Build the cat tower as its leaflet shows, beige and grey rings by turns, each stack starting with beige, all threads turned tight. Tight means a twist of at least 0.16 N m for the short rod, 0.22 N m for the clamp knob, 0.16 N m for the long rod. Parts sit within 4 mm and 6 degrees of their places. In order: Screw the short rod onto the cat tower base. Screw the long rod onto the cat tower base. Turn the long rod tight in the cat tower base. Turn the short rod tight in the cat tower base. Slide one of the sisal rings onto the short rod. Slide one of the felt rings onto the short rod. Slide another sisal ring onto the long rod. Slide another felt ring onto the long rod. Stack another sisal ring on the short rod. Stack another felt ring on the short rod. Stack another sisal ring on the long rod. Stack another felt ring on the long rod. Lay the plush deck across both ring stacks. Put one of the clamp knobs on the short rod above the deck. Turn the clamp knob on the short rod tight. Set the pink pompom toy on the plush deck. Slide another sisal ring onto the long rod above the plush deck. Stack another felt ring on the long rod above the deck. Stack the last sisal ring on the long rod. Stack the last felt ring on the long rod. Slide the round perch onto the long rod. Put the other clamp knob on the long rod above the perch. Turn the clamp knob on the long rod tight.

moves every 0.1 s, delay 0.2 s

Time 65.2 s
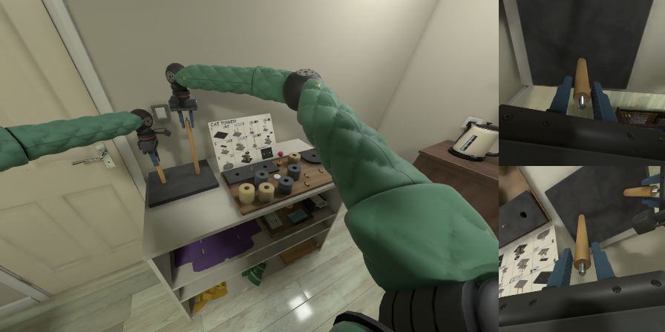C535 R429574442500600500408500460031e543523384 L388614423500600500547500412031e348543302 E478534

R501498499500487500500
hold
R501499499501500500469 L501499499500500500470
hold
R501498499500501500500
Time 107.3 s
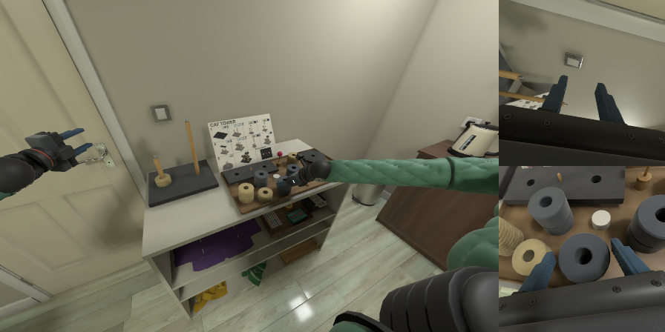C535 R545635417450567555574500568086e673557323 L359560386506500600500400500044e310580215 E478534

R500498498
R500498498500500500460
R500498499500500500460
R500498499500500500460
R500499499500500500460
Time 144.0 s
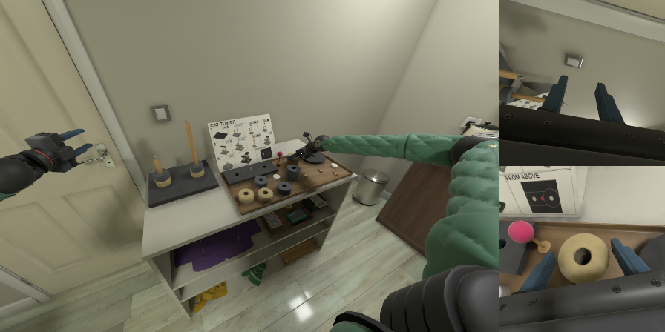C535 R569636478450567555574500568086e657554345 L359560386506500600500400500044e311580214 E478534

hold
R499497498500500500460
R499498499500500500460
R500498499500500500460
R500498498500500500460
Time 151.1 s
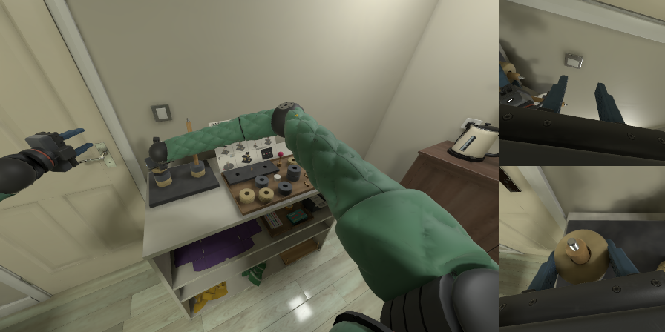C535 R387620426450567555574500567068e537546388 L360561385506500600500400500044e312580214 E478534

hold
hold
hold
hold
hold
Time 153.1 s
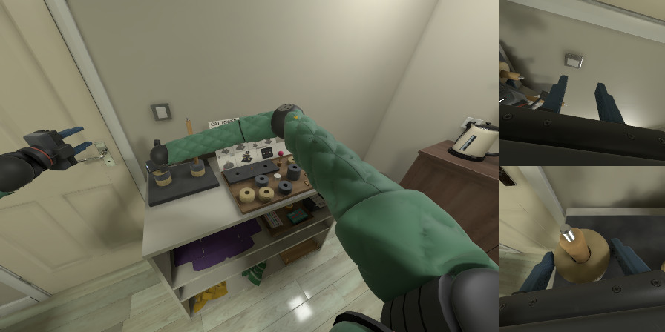C535 R388621424450567555574500567086e538546388 L360559385506500600500400500044e312579214 E478534

R543486483e535492503
R551492493e543497503
R555498503e544498501
R558502507e547501499
R556501508e547502497
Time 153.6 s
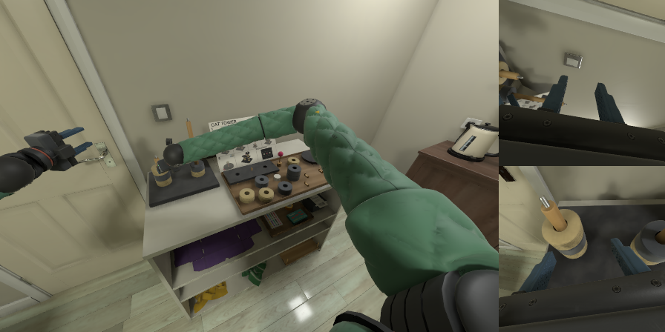C535 R408617419450567555574500567086e554543390 L360560385506500600500400500044e312580214 E478534

R556500508e546503496
R556501508e546504494
R555500508e547501491
R557502508e546503489
R556500508e547501487
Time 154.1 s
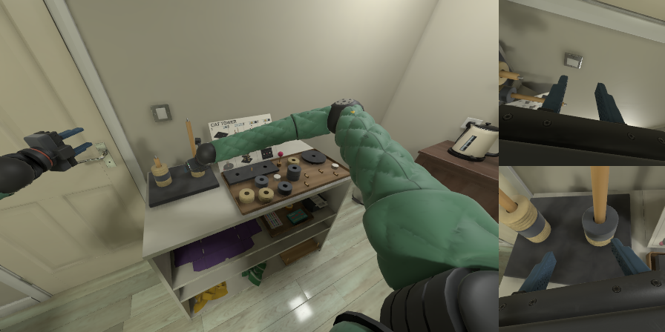C535 R437618423450567555574500567086e582542387 L360560385506500600500400500044e312579214 E478534

R556500508e544502486
R555502507e543503484
R557500508e545502481
R556501508e542503480
R556500508e542502478
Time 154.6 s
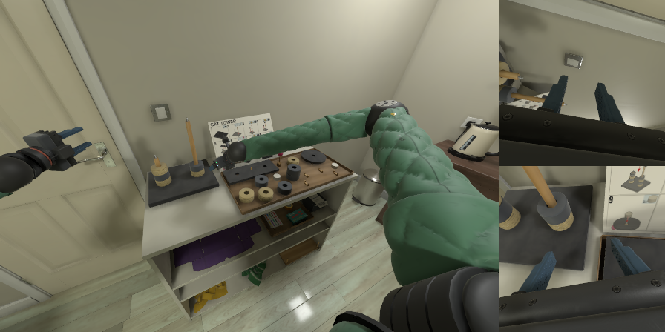C535 R469618428450567555574500567086e615542376 L360559385506500600500400500044e311579214 E478534

R555501508e540502477
R555501508e537503476
R555501508e536502475
R555501508e534503474
R557501508e534503472
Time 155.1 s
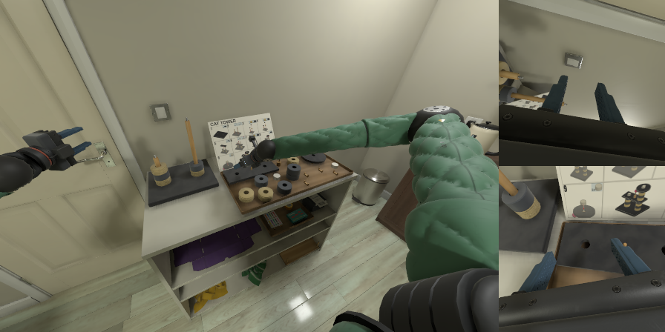C535 R495619432450567555574500567086e635542365 L359559385506500600500400500044e311579214 E478534

R554501507e532505472
R555500508e529506472
R554501508e529513471
R554501508
R556501508
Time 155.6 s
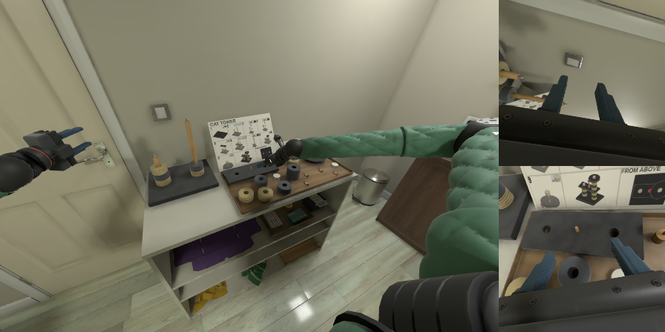C535 R524620437450567555574500567086e655545347 L359559386506500600500400500044e311579214 E478534

R556500507
R553500506
R548500506
R539500506
R526499504
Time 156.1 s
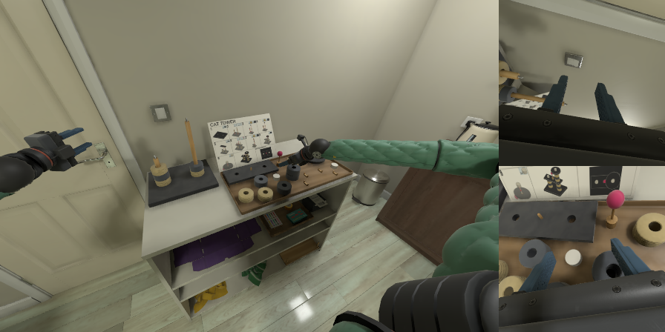C535 R555622442450567555574500567086e671554326 L359559386506500600500400500044e310580215 E478534

R513499501
hold
R501498499
hold
hold
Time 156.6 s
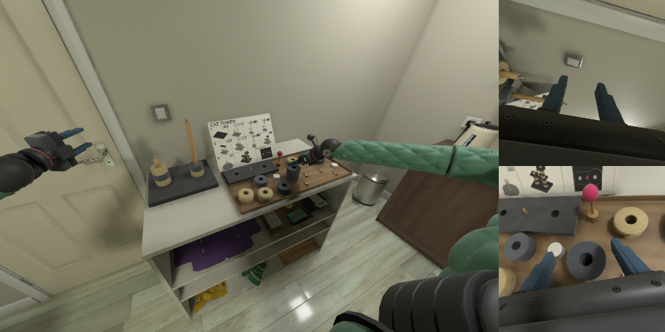C535 R563622443450567555574500567086e674555322 L359559386506500600500400500044e310580215 E478534

hold
R499498498
R497498498
hold
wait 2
R499506499
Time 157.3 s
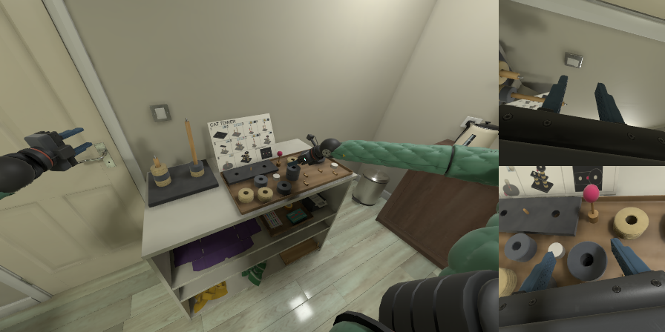C535 R562622443450567555574500567086e674555322 L359559386506500600500400500044e310580215 E478534

R498514500
R498523501
R498527502
R498524501
R498516499
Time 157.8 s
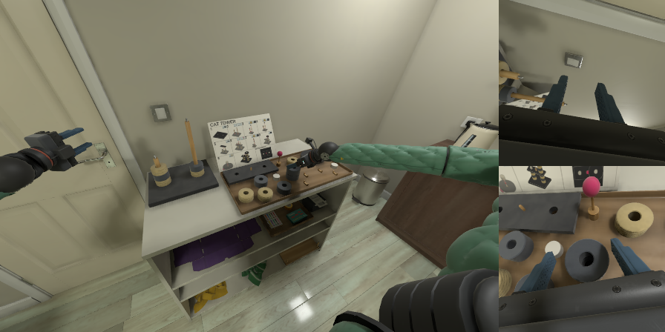C535 R562630444450567555574500567086e672555326 L359559386506500600500400500044e310580215 E478534

R500506499
R500501498
hold
R500498499500500500460
R500498499500500500460
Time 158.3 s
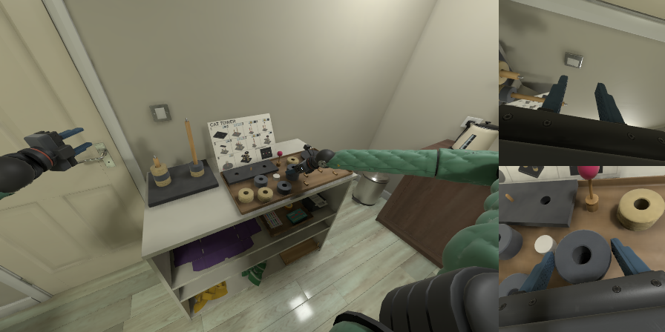C535 R561636444450567555574500567086e671556327 L359559386506500600500400500044e310580214 E478534

R500498499500500500460
R499498499500500500460
R499499498500500500490
R499498498500500500490
R500497499500500500490
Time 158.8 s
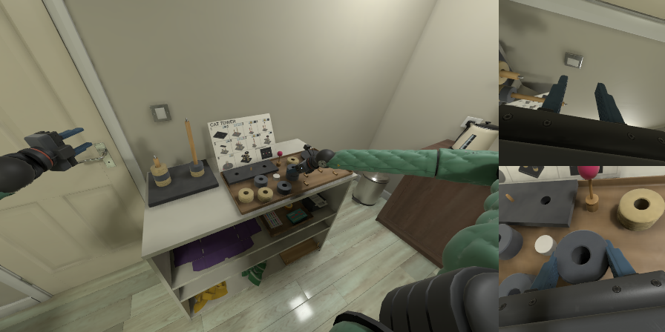C535 R561636444450567555574500567063e671556327 L359559386506500600500400500044e310580215 E478534

R500491499
R498482498
R489471495
R477464492
R462471489
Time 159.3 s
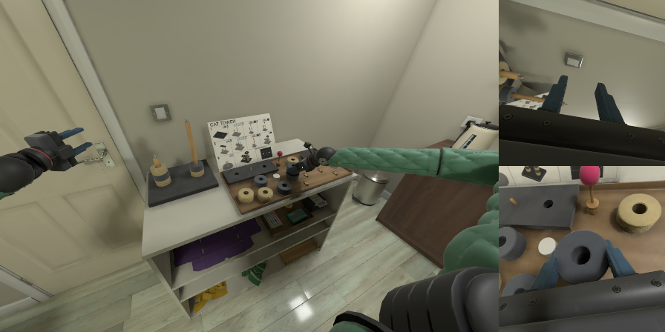C535 R561632444450567555574500567063e671556326 L359559386506500600500400500044e310580214 E478534

R452481486
R447488485e478489531
R448488485
R448487484
R448488483
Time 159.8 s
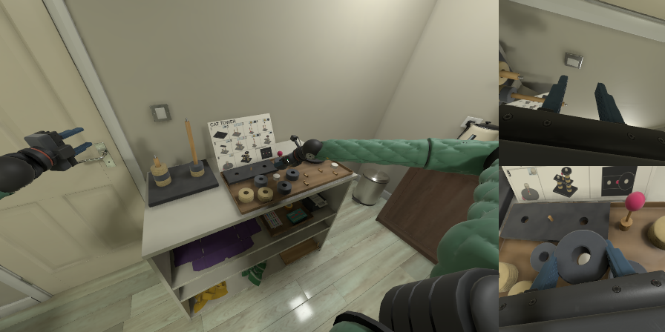C535 R536619437450567555574500567063e664551337 L359559386506500600500400500044e311579215 E478534

R447488483e468491536
R447488484e464490537
R448488486e463491536
R448489488e461494536
R447488489e458493536
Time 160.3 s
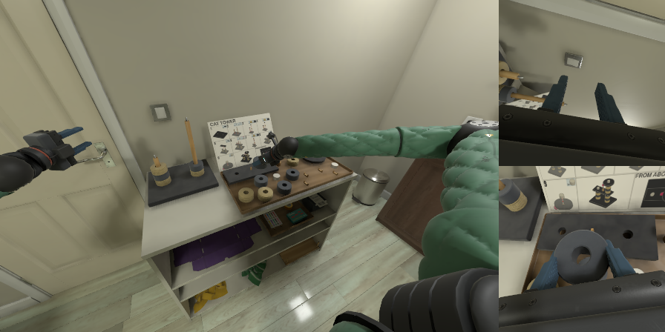C535 R511614430450567555574500567063e653547350 L359558386506500600500400500044e311579215 E478534

R448489489e457493534
R447488490e452493534
R447488492e451492532
R447488493e450492530
R447489494e448494528
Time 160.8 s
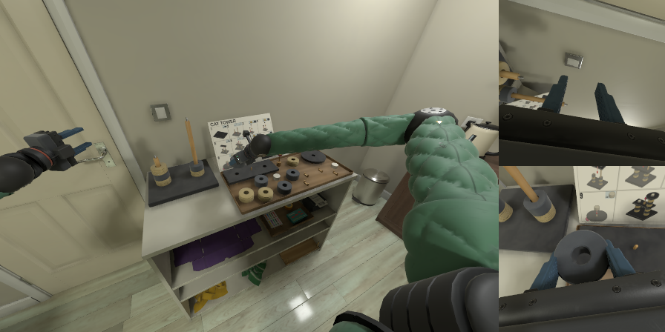C535 R480609425450567555574500567063e628543369 L359559385506500600500400500044e311579214 E478534

R447488495e447494526
R449489497e447495523
R448488498e445495521
R448489499e443498519
R448490500e445497516
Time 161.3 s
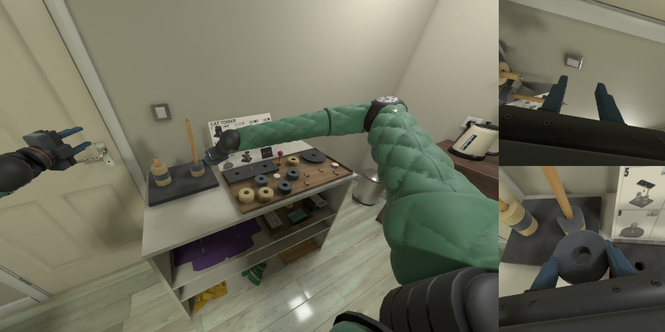C535 R451603423450567555574500567063e602538381 L360559385506500600500400500044e311579214 E478534

R447489500e442497514
R448489501e444497511
R449489501e443499509
R448489501e442500507
R448488501e442499504
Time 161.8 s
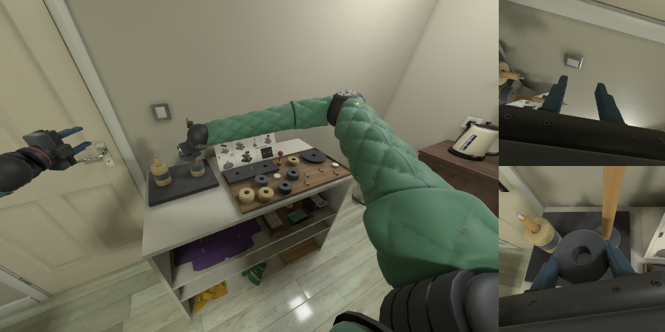C535 R426599424450567555574500567063e580536387 L360559385506500600500400500044e312579214 E478534

R447488502e441501502
R448489502e442503500
R453490501e446503498
R460493501e452506497
R476499500e468509498
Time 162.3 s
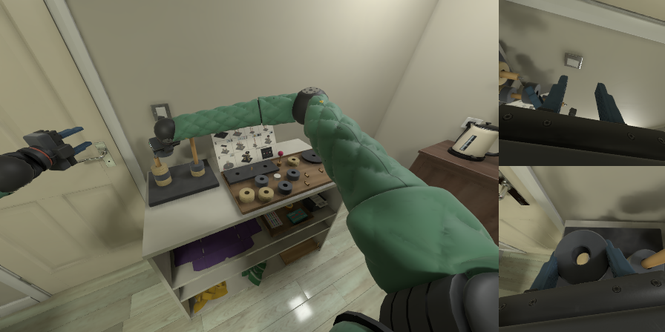C535 R397595425450567554574500567063e553534388 L360559385506500600500400500044e312579214 E478534

R491506500e481509499
R501505500e490509500
R502501499
hold
R501499499
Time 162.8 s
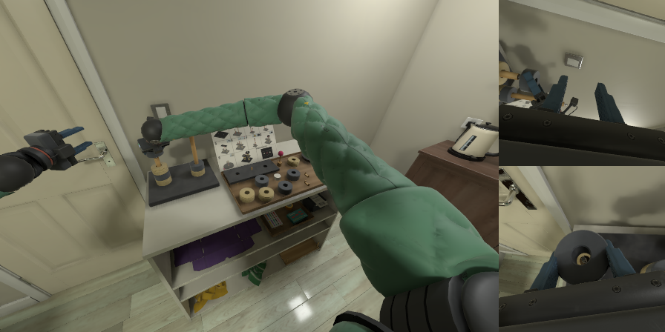C535 R388596425450567555574500567063e541535388 L361559385506500600500400500044e312579214 E478534

hold
hold
hold
hold
R503498499
R504498499
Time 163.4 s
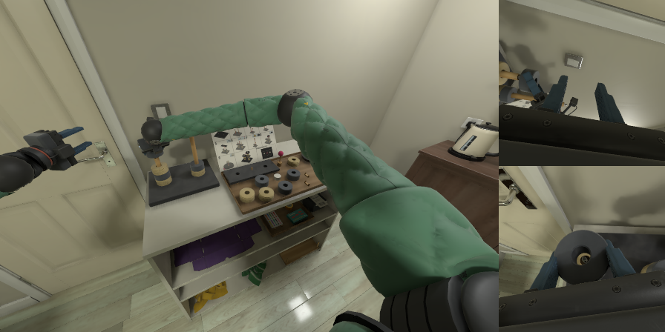C535 R388596425450567555574500567063e541536388 L360559385506500600500400500044e312579214 E478534

R504498500
hold
hold
hold
R498503500
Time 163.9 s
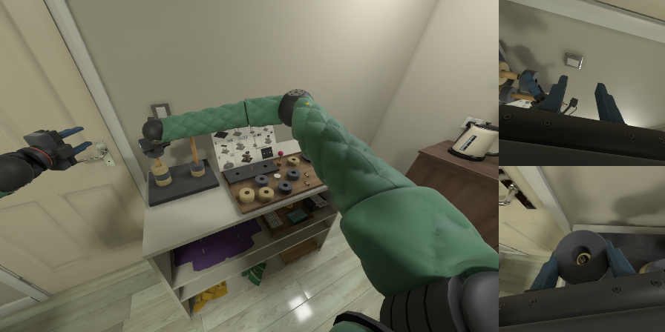C535 R389596426450567555574500567063e542536388 L360559385506500600500400500044e312579214 E478534

R495507501
R496510500
R499510500
R501513499
R502516499
R502522499e490515500
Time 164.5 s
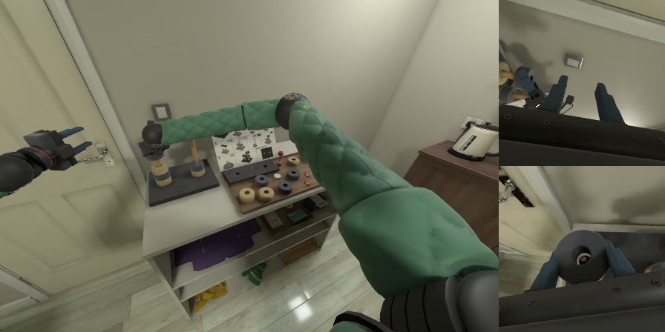C535 R387601426450567555574500567063e539539388 L360559385506500600500400500044e312579214 E478534

R502523499
R501517499
R501510499
R502504499
hold
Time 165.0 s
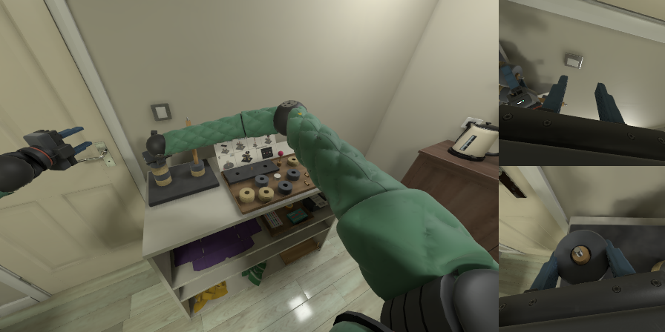C535 R387612426450567555574500567063e538544388 L360559385506500600500400500044e312579214 E478534

hold
hold
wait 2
R501499499500500500523
hold
hold
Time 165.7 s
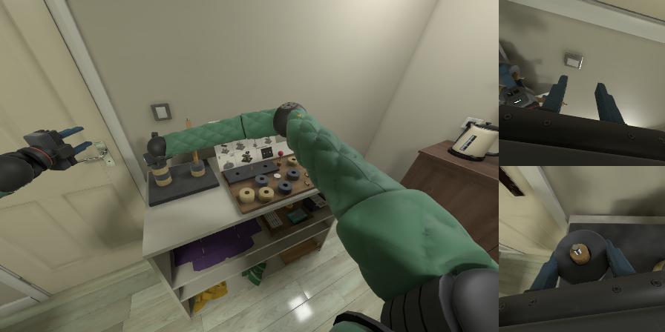C535 R387613426450567555574500567063e538545389 L360559385506500600500400500044e312579214 E478534

hold
hold
hold
R504495497
R509491492
R517484484
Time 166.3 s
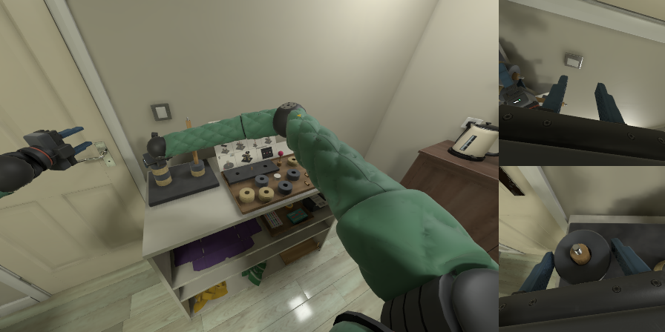C535 R387613426450567555574500567086e538545388 L360559385506500600500400500044e312579214 E478534

R527478476e518487501
R538476477
R548481485
R553490496e545498501
R555497507e545499499
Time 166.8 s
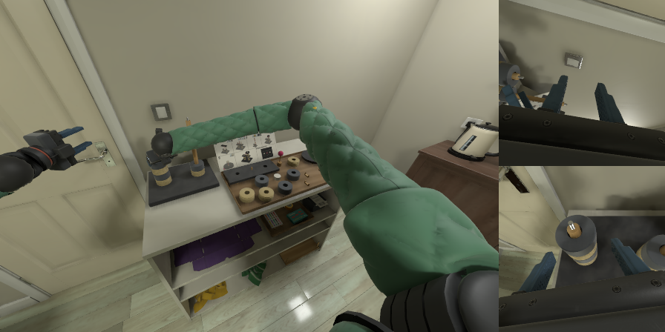C535 R400604417450567555574500567086e550539389 L361559385506500600500400500044e312579214 E478534

R555502512e546501497
R556504514e548504495
R555503513e545506494
R555502514e547505492
R556503514e546505490
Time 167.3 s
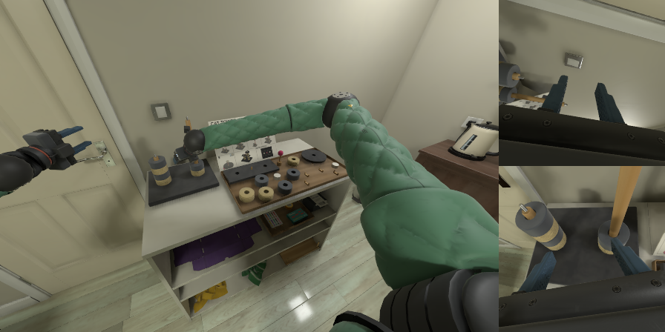C535 R428604421450567555574500567086e577537388 L360558385506500600500400500044e312579214 E478534

R555503513e546506488
R555503514e545504486
R556504514e544504484
R556503514e542506483
R554503513e540506482
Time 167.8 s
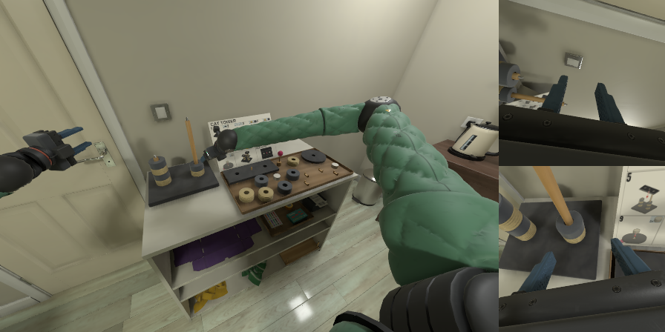C535 R460606429450567555574500567086e609540379 L360559385506500600500400500044e311579214 E478534

R555504513e540505480
R555504513e537504479
R556502514e538504477
R555503514e533505478
R554504514e531506478
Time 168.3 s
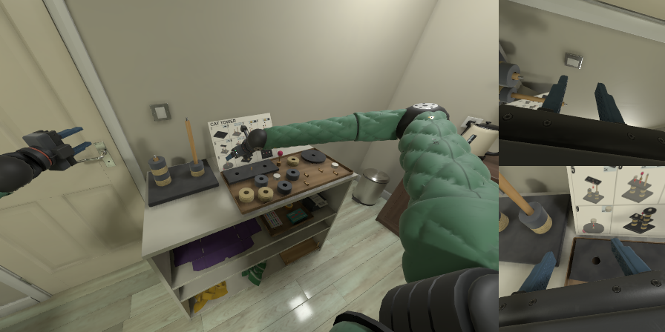C535 R489609437450567555574500567086e633542366 L359559385506500600500400500044e311579214 E478534

R554504515e528504478
R553505516e525503479
R553505517e524505479
R552507518e521506481
R551508520e515506485
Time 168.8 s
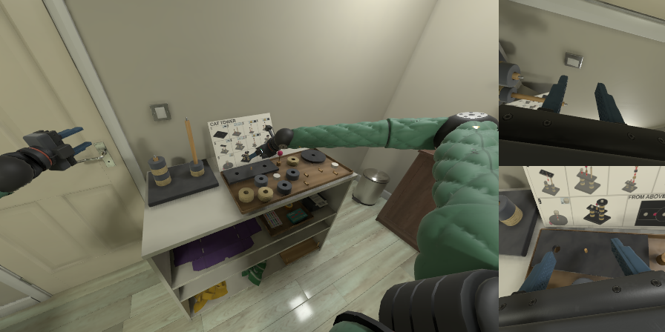C535 R517612445450567555574500567086e650545352 L359559385506500600500400500044e311579214 E478534

R551510521e514505486
R549510522e511506489
R549512524e506503493
R547513526
R546514528
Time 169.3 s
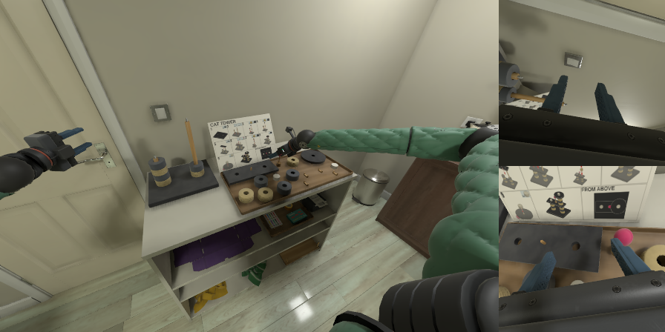C535 R543619457450567554574500568086e659548343 L359559386506500600500400500044e310579214 E478534

R543515528
R539516527
R535515526e492504510
R528512521
R518508515
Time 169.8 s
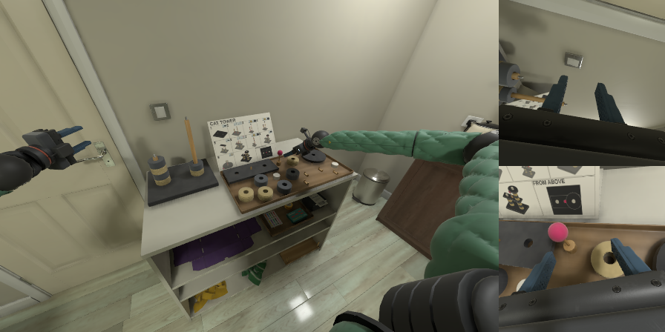C535 R565627473450567554574501568086e660551341 L359558386506500600500400500044e310579214 E478534

R509504508
R503499503
hold
hold
hold
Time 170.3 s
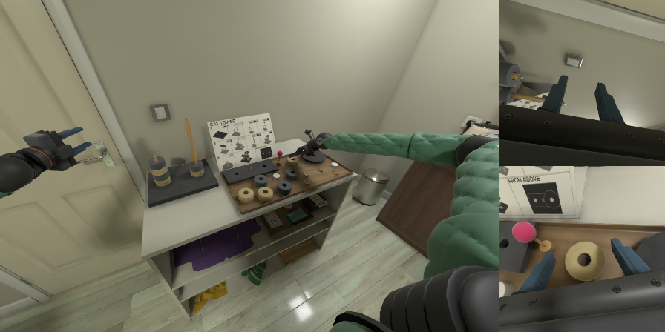C535 R571630477450567555574500567086e659553343 L359559385506500600500400500044e310579214 E478534

hold
R498498498
R497498498
R497497498
R498497498
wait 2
R499506499
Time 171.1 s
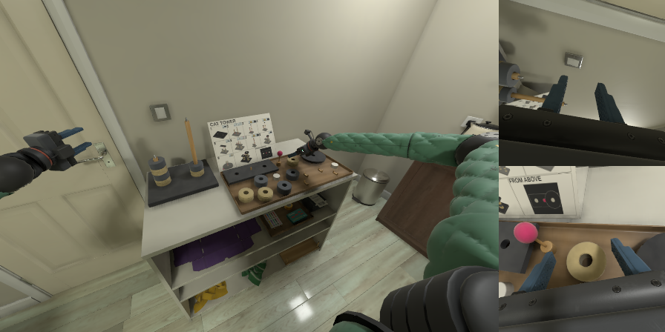C535 R570630477450567555574500567086e659553343 L359559386506500600500400500044e310579214 E478534

R498515499
R498524500
R498527500
R498523500
R498515500
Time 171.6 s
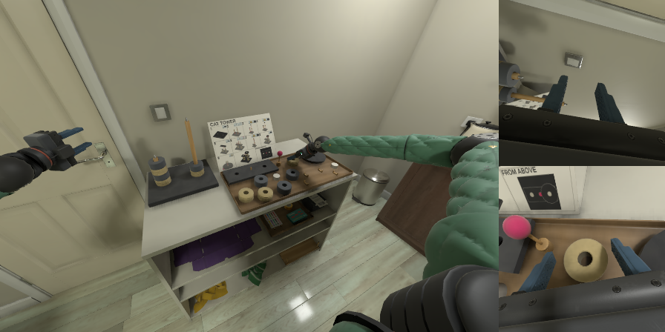C535 R570637478450567555574500567086e657554345 L359559386506500600500400500044e310579214 E478534

R498505499
R499500498
hold
R500497498501500500460
R499497499501500500460
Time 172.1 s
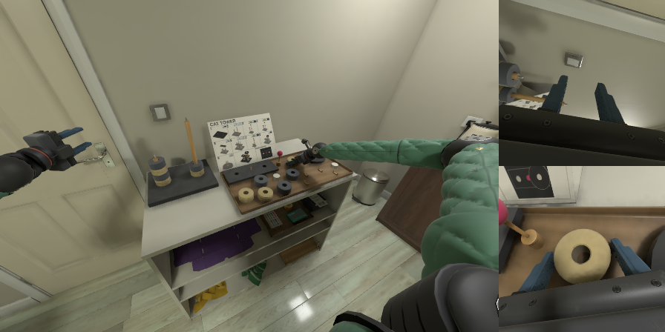C535 R569645478450567555574500567086e655557347 L359559385506500600500400500044e310579214 E478534

R499498499500500500460
R499498499500500500490
R500496498500500500490
R500489498500500500490e496495506
R499478498e497492503
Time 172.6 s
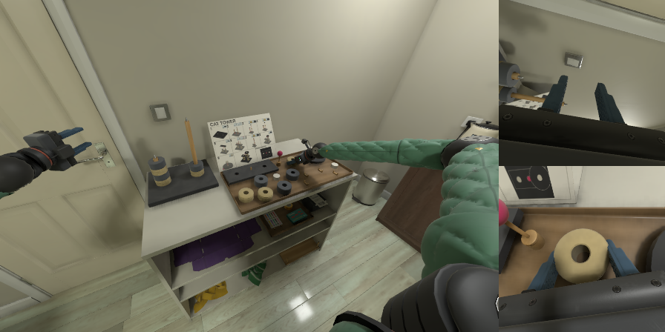C535 R569645478450567555574500567068e656557347 L359559386506500600500400500044e310579214 E478534

R498462498
R498450498
R492443497
R484444495
R473449493e493485507
